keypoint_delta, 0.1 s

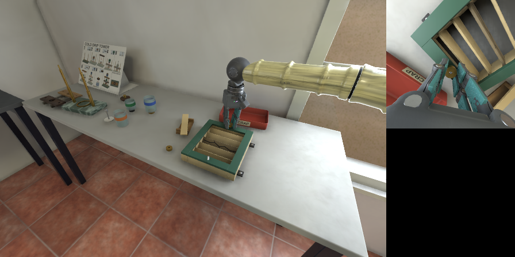R 163 431 636, -1 100 0, -100 -1 -8, 22. Base. Camera 497, 0 59 81, 100 0 0

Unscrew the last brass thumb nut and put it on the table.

R502497500490500514515501491 B500500500
